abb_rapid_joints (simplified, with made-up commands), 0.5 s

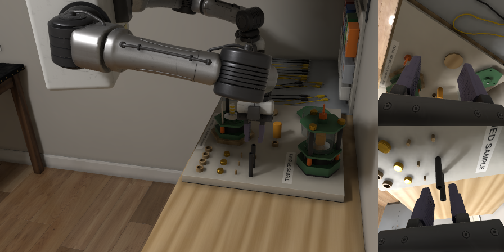R joints 84 22 -111 103 81 -86 6, 447 -101 125, -7 -29 -95, 97 -22 0, 26. L joints 64 58 -75 112 75 -87 -31, 467 300 174, 0 0 -100, 99 12 0, 61. Torso joints 533. Base. Camera 339 -1117 728, -6 87 -48, 100 4 -6
T_ROB_R: MoveAbsJ [84.0,21.9,-110.8,102.6,80.9,-86.3,6.3], v10, fine, tool0;
T_ROB_R: g_MoveTo 26.2;
T_ROB_L: MoveAbsJ [63.8,58.4,-75.5,111.6,74.5,-87.3,-31.3], v10, fine, tool0;
T_ROB_L: g_MoveTo 61.0;
Set_torso [532.8];
Set_base [0.0,0.0,0.0];

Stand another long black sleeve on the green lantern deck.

T_ROB_R: MoveAbsJ [82.0,20.7,-112.8,100.2,79.0,-83.8,6.1], v60, fine, tool0;
T_ROB_L: MoveAbsJ [63.7,58.4,-75.5,111.6,74.5,-87.2,-31.3], v10, fine, tool0;
Set_base [0.0,-0.1,0.0];
